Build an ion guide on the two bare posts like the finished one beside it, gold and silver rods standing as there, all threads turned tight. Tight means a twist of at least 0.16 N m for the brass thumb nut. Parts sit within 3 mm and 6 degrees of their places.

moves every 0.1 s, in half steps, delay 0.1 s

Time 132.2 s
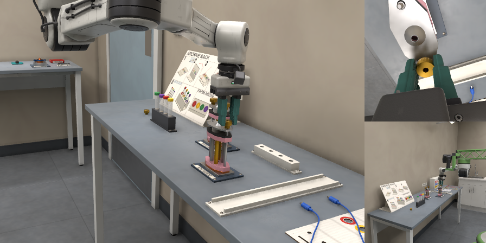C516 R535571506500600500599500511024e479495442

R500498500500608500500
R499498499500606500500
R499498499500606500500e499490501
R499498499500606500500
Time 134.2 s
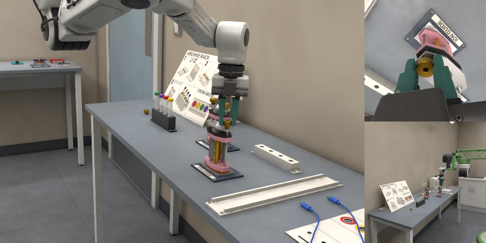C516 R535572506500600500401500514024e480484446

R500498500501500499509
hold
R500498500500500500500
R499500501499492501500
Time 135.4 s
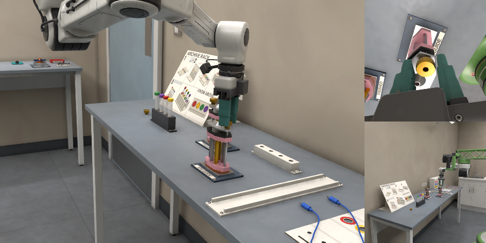C516 R535572506500600500464500407033e479489444

R500498500499388499500e501508499
R500500500500386500500
R499500501500386500500e500510497
R499500501500388500500
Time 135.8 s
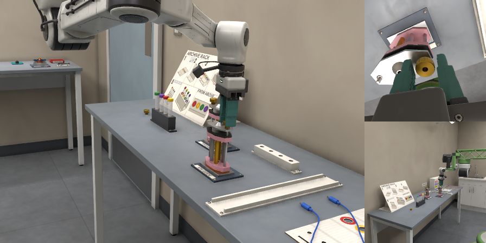C516 R535572506500600500544500410033e479492443

R500498500499388499500e498510496
R500500500500388500500
R500500500500386500500e500508497
R500500500500386500500
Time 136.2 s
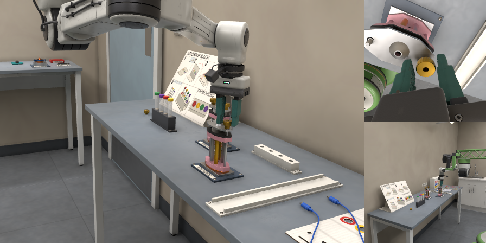C516 R535572506500600500596500471033e479494442

R500498500499388499500e501502501
R500500500499388499500
R499500499500386500500
R499500499500386500500e499506499
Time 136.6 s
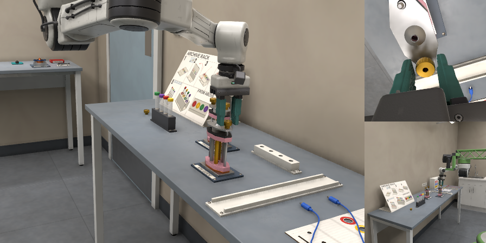C516 R535571506500600500586500551033e479496442

R500500500500388500500
R500498500500388500500
R500498500500388500500e500508497
R500500500500388500500
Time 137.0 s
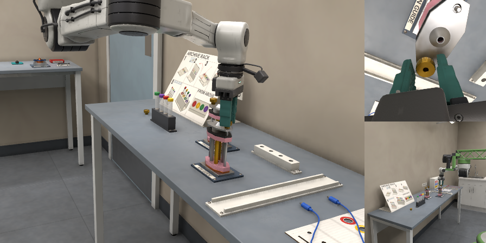C516 R535571506500600500522500597033e479498442

R500500500500386500500e501502501
R500500500500392500468
R500498500500422500500
R500500500500456500500
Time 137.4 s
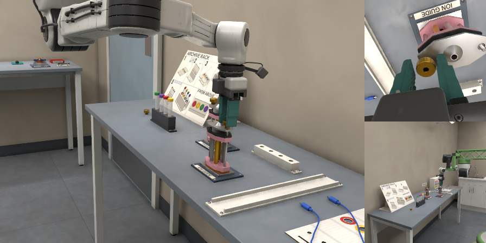C516 R535571506500600500452500588030e479499442

R500500500500480500500
R499500499500500500500
R499500499500542500500e497494497
R499500499500584500500
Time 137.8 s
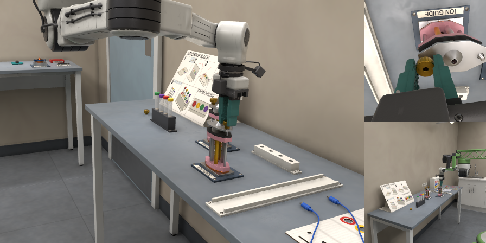C516 R535571506500600500455500589024e479499441

R500500500500604500500e500488503
R500500500500608500500
R500500500500608500500
R500500500500606500500e500492500
